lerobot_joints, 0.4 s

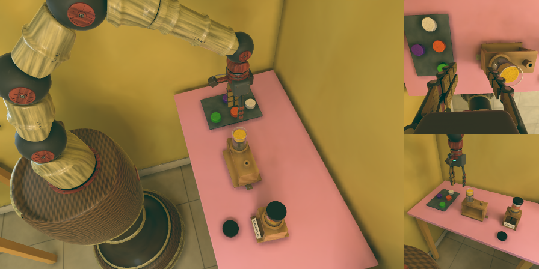R joints 0 20 25 88 -1 49 6, 629 -1 213, -1 -1 -100, -10 -99 1, 60. Torso joints 264. Base. Camera 369 -556 1035, 11 52 -85, 93 -34 -9
{"j1.pos": 0.0, "j2.pos": 19.5, "j3.pos": 24.7, "j4.pos": 87.5, "j5.pos": -0.7, "j6.pos": 48.7, "j7.pos": 6.4, "grip.pos": 46, "t1.pos": 264.1, "forward.pos": 0.0, "left.pos": 0.0, "turn_left.pos": 0.0}

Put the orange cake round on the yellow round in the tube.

{"j1.pos": -6.2, "j2.pos": 27.4, "j3.pos": 25.7, "j4.pos": 82.1, "j5.pos": -0.7, "j6.pos": 44.9, "j7.pos": 14.3, "grip.pos": 46, "t1.pos": 264.1, "forward.pos": 0.1, "left.pos": 0.0, "turn_left.pos": 0.0}
